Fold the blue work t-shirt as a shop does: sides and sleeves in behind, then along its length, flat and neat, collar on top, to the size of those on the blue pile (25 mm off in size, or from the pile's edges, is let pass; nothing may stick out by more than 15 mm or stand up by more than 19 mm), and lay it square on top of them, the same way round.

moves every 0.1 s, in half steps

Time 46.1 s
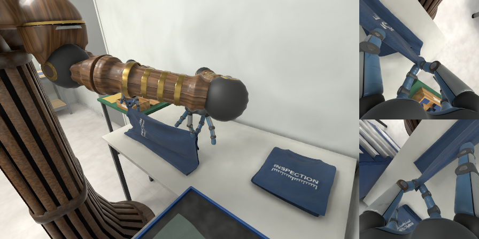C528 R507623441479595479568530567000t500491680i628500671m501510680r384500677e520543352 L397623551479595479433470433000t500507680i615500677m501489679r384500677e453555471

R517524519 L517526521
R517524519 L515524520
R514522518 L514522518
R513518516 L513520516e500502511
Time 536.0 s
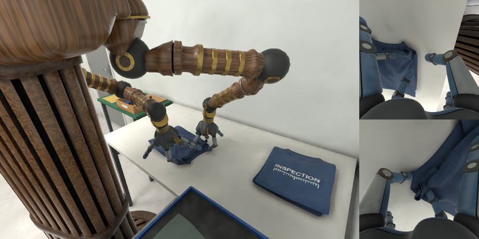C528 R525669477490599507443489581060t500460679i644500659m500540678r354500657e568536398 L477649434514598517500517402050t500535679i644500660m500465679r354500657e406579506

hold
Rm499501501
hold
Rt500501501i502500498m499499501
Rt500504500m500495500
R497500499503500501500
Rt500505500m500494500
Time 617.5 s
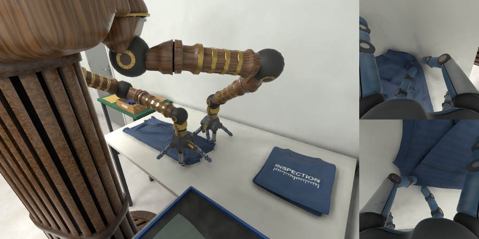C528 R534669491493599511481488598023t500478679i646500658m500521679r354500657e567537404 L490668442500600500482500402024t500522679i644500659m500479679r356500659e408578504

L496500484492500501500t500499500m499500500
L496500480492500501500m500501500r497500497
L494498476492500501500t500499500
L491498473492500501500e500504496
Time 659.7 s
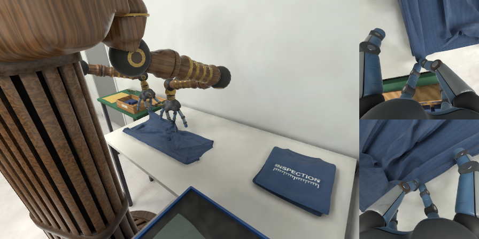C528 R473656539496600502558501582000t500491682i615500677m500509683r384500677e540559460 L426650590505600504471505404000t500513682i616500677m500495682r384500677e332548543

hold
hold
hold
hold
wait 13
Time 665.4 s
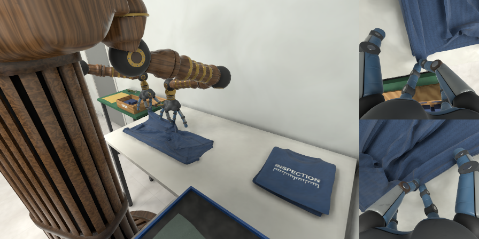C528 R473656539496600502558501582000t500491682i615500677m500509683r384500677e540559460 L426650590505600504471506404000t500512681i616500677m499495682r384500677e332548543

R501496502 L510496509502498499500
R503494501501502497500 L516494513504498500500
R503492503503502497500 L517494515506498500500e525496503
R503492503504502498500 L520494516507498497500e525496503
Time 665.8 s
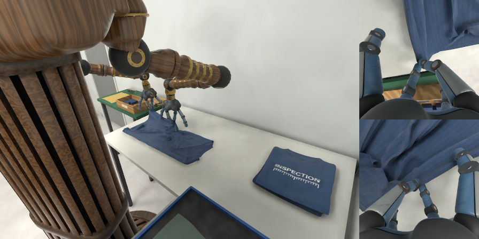C528 R474655540498600503558498581000t500491682i615500677m500509683r384500677e540559460 L429649593505600507472508404000t500512681i616500677m499495682r384500677e336547543

R503492503504504498500 L522494517507496497500
R504492505503504497500 L524496520508496499500
R504494505503502497500 L524498520510496498500
R507494506505502496500 L527500519509498496500
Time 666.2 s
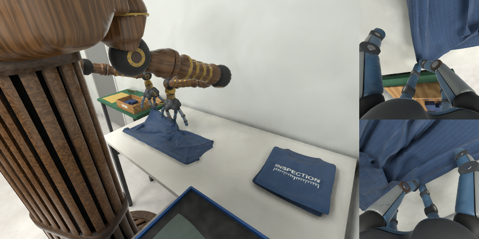C528 R475654541500600505560496580000t500491682i615500677m500509683r384500677e541558460 L435649597506599513475514404000t500512681i616500677m499495682r384500677e341547543

R507494506506504498500 L526502520510498498500
R504496505504504498500 L525504518508498499500
R506496504503502497500 L524506516507496497500
R506496504503502497500 L521506515507496497500
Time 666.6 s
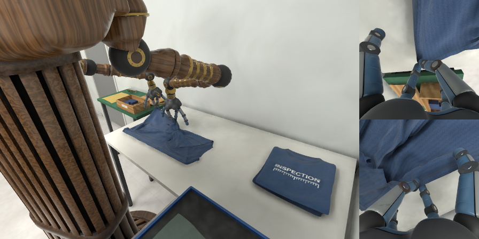C528 R477654543502600508562492578000t500491682i615500677m501509683r384500677e541558459 L441650602508598518478519404000t500512681i616500677m499495682r384500677e346548543

R503496503 L518506512508498499500e532504498
R503498503502502499500 L515506509508500499500e528502499
R503498503504502498500 L512504508506500498500
L506502504
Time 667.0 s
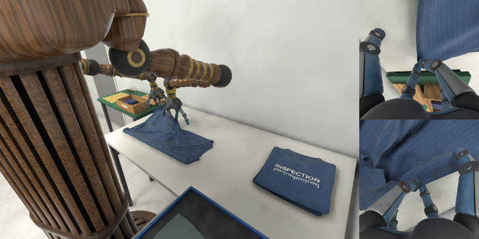C528 R478653544503599510563490577000t500491682i615500677m501509683r384500677e541558459 L444652605508597523479524405000t500512681i616500677m499495682r384500677e351549543

hold
hold
hold
hold
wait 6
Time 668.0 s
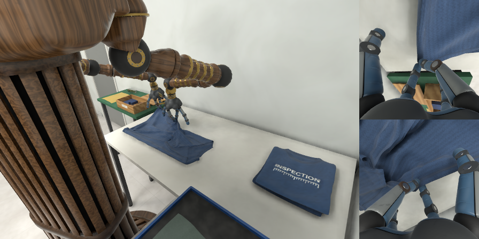C528 R478653544503599510563490577000t500491682i615500677m501509683r384500677e541558459 L445652605509597523479524405000t500512681i616500677m499495682r384500677e351549543

R497496497498500501500 L493490494498500501500
R495494493 L489484489496500502500
R492492492498500501500 L486478486496502500500
R492490490496500502500 L483476485494502500500
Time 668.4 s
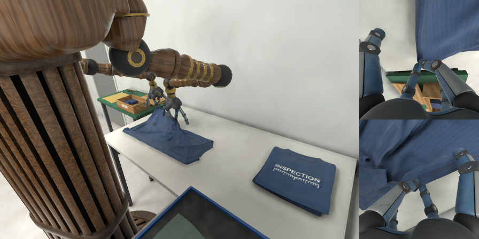C528 R477652543503600509563492577000t500491682i615500677m501509683r384500677e541558459 L442649603509598520478521405000t500512681i616500677m499495682r384500677e348548543

R492490490e499492507 L479476485494502502500
R492490490497500503500 L480476482493502503500
R491490489497500503500 L478476479492502501500
R490492487497500503500 L476478478492502501500
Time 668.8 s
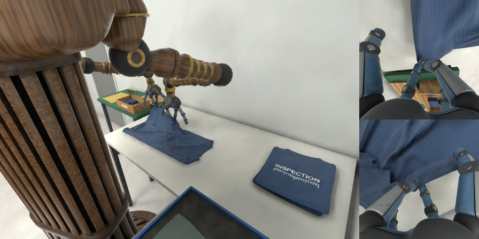C528 R475651541500600507563494577000t500491682i615500677m501509683r384500677e542556459 L438644599507599515476516404000t500512681i616500677m499495682r384500677e343545544

R488492486494500502500 L472480475490502502500e484486502
R488492486494500502500 L471482473490502502500e486486504
R487492484495500504500 L470484474491504504500e485496500
R484494483495500504500 L468486470489504505500e484502498
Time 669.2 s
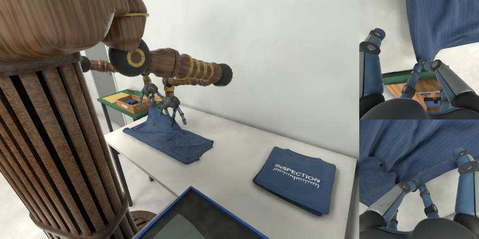C528 R473649538498600503563499578000t500491682i615500677m501509683r384500677e542557459 L432641593506600508473509404000t500512681i616500677m499495682r384500677e337542544

R484494483495500504500 L467488468488502503500e482500499
R483496481495500504500 L466490466488502503500e480496500
R483496481495500504500 L466492465488504503500e482502499
R481498480495500504500 L466496465488504503500e481506497
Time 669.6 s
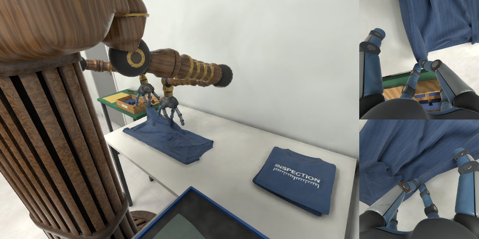C528 R469649534495600500563503578000t500491682i615500677m501509683r384500677e542557459 L425639587504600501471502404000t500512681i616500677m499495682r384500677e330541544

R480502478493500505500 L463504463486504504500
R477506475493500505500 L462510462487504505500
R477510475493500505500 L464514461489502505500
R477512475493500505500 L466518465489502505500
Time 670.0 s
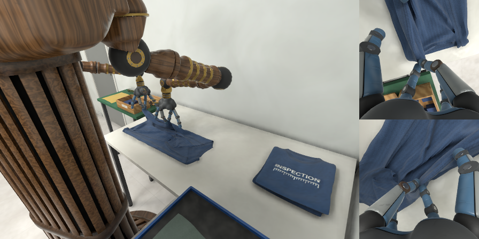C528 R464650529491599495563510577000t500491682i615500677m501509683r384500677e541560458 L416642578501600491469492405000t500512681i616500677m498495682r384500677e324543543

R477512475493500505500 L466522466489504505500e491514495
R477512477493500505500 L469522467490504502500e492510497
R480514478493498505500 L471526471490502502500e493518494
R481516480493498505500 L471530473491502504500
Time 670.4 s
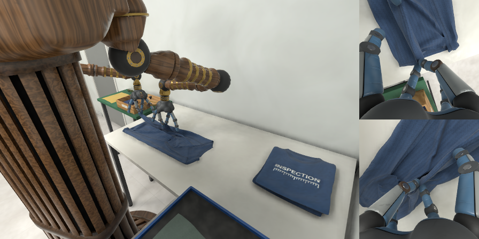C528 R460653524488599490562515577000t500491682i615500677m501509683r384500677e540563458 L410647572499599485467485407000t500512681i616500677m498494682r384500677e320546541

R482518482493500505500 L476532473493502503500
R484516483493500505500 L479530476493500503500
R488514486495500504500e493510503 L482528482493500503500
R490514487497500503500e493508503 L485526485494500502500
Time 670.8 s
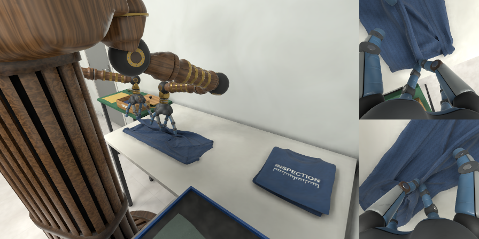C528 R456657521484598486561521576000t500491682i615500677m501509683r384500677e538566457 L405654567496598479467479408000t500512681i616500677m498494682r384500677e318551540

R491514489497500503500e493510503 L489524485496500502500
R491512489497500503500 L491520489496500502500
R494512490497500503500 L492518490
R495510493496500502500 L492518492498500501500
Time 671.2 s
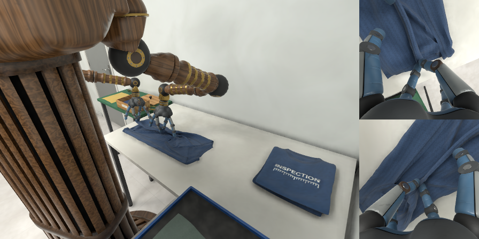C528 R454661519482597483561524576000t500491682i615500677m501509683r384500677e537569457 L403659565495597476467476409000t500512681i616500677m498494682r384500677e318554539

R496508495 L494518492498500501500
R496508495498500501500 L495514493498500501500
R498508494m499456470 L496510495498500501500e514504503
R498506494 L498508496
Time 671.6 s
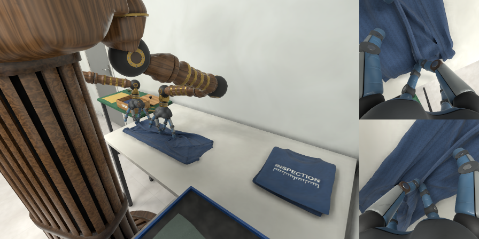C528 R453663518481597482560526575000t500491682i615500677m501509683r384500677e536570457 L402663564495597475467474409000t500512681i616500677m498494682r384500677e318555538

R498502496501500502500 L499504498
hold
hold
hold
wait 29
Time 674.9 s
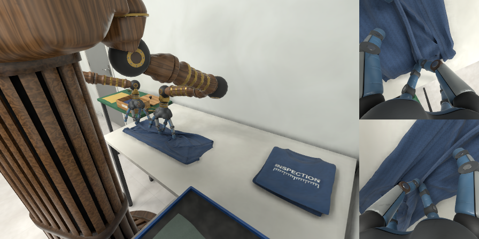C528 R453663518481596482560526575000t500491682i615500677m501509683r384500677e537571457 L402663564495597475467474409000t500512681i616500677m498494682r384500677e319556538

R499500498498500501500t500529481i501500500m499458471r499500500 L498502496498500501500t500472482i501500500m502539473
R499502498496500502500t500518488i510500496m499474484r491500496 L498506496496500502500t500482487i509500496m502525483r491500496
R499504498496500502500t500498495i517500491m499497492r483500491 L498508496496500502500t500501495i517500491m502500495r480500489
Rt500486497i519500489m499514496r474500483 L498508494496500502500t500511497i527500483m502483497r477500486
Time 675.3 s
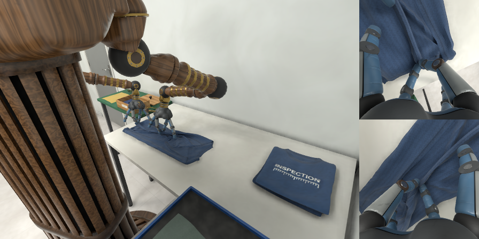C528 R453663518480596480560528575000t500491681i623500674m501509683r377500674e536571457 L402664564494596473467472410000t500512680i623500674m498494682r376500673e320557538

R498502496499500503500t500483498i516500489m499520498r478500485 L498506494t500514499i522500485m502485496r480500486
R498500494499500503500t500483500i516500488m499520498r485500488 L496502495498500501500t500514501m501478498r487500490
R498500494498500501500t500494500m500509500 L496500495t500506501i505500495m500488501r492500493
R497500497498500501500m500501499 L498502494498500501500t500501501m500495502
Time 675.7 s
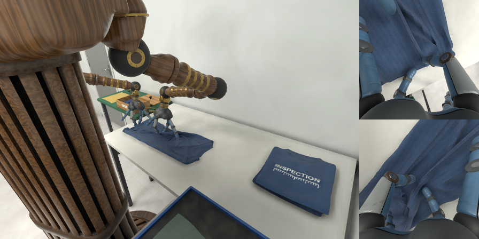C528 R452664517478595479560530574034t500473678i644500659m500527678r355500658e536572457 L401666563493595471468470410033t500526679i644500659m500474678r355500659e320558538

R497500497t500502501m500498501r499500499 L498502494
R496500495498500501500i501500499 L496500495t500499500r496500496
R497498493t500501500 L495498493r497500497
R494498492 L494498492498500501500
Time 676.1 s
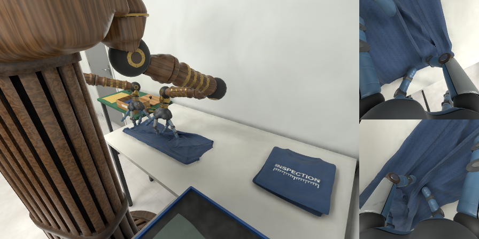C528 R452664517478595478560531574030t500475679i646500658m500525679r354500657e535572457 L400666562493595470468470410030t500525679i645500658m500475679r358500661e320558538

R492498490 L492498490r497500497
R489500489 L489500489r497500497
R488500486 L488500486r497500497
R486498482 L486498482
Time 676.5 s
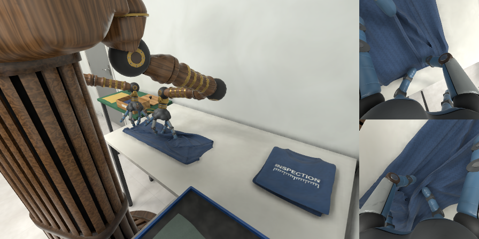C528 R450664515478595478559531574030t500475679i646500658m500525679r354500657e535573456 L398666560493595470468469411030t500525679i645500658m500475679r359500662e317558537

R484498483 L484498483r497500497
R484498483 L485498485r497500497
R487496484502500499500e499496503 L487494484502500499500r494500494e487494499
R490492487504498498500 L488490486504500498500e482488499
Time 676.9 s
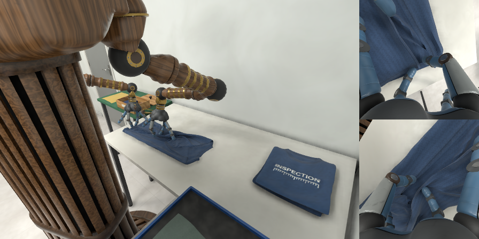C528 R446663511478595479560530575030t500475679i646500658m500525679r354500657e535573456 L395665556493595471468470410030t500525679i645500658m500475679r361500664e313558536

R492482486507498495500 L488480486509498496500
R493474483510496492500 L489474485512496497500
R496468486511494491500 L491468489514494496500
R502470490510494494500m501499499 L495468493511494495500
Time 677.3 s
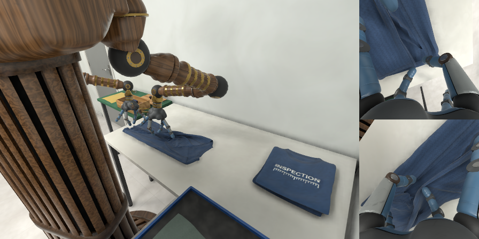C528 R445658509485598485558521578030t500475679i646500658m500525679r354500657e537570456 L393660554497598479470479407030t500525679i645500658m500475679r360500663e305554535

R505472491510494494500 L500470496511494495500
R510472494508494492500 L503472501510494498500
R515470494508494492500e511472506 L505472502510494498500
R518470492508494492500m499501500e514470503 L506470504510494498500
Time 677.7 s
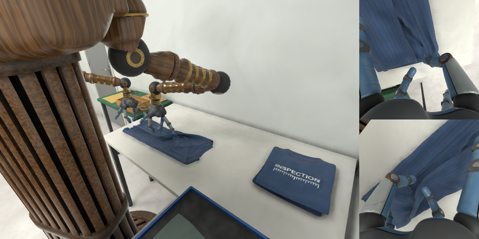C528 R448653508490599491556514582029t500475679i646500658m501524678r354500657e540565457 L393655555499599486473487405030t500525679i645500658m500475679r360500663e300551534

R522470491508492492500e513472501 L507470506511494500500
R525470492506492493500e516472498 L510468509511494500500
R530468494506490493500 L514468512511494500500
R534468494506490493500 L516468513509494501500e514480512
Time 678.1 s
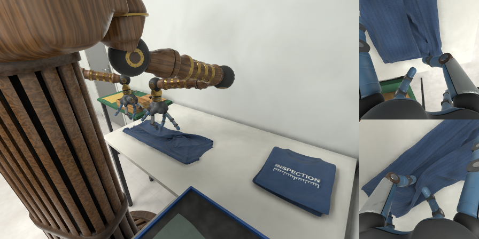C528 R454645507496600496550505586030t500475679i646500658m500525678r354500657e544559455 L396647558500600495479495402030t500525679i645500658m500475679r360500663e299547535

R540468496506490493500 L520468516509492501500e519480514
R540468496507490495500 L520470518509492501500e521482513
R525480498505494496500 L511480511e514492507
hold
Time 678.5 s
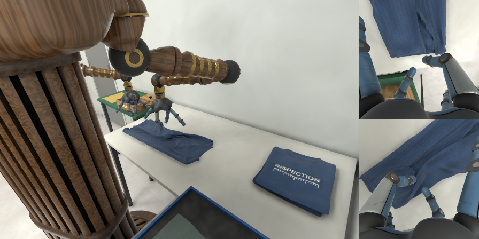C528 R461640507499600500545500589030t500475679i646500658m500525678r354500657e548552452 L399642561500600500483500401030t500525679i646500658m500475679r360500663e302543537

L499500498
hold
R499498498
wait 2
L501498497
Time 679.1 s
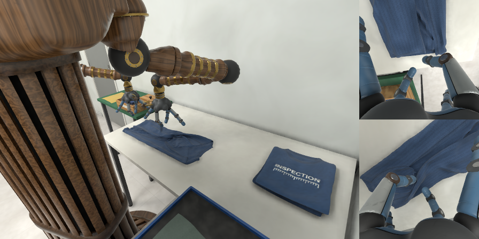C528 R461640507500600500546500589030t500475679i646500658m500525678r354500657e548552453 L399643562500600500483500402030t500525679i645500658m500475679r360500663e302543537

hold
hold
hold
R502502510504502498500
R504508524507504495500
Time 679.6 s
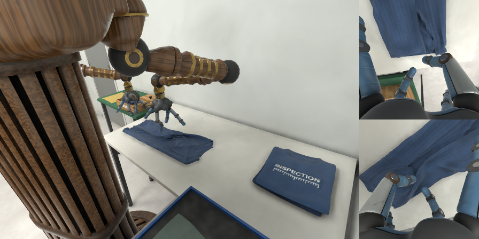C528 R461641509501600502546498589030t500475679i646500658m500525678r354500657e548552453 L399643561500600500483500402030t500525679i645500658m500475679r360500663e302543537

R505512533510506492500
R507516536511508491500
R506518541513508490500e480504526
R504522542513508490500e477504529
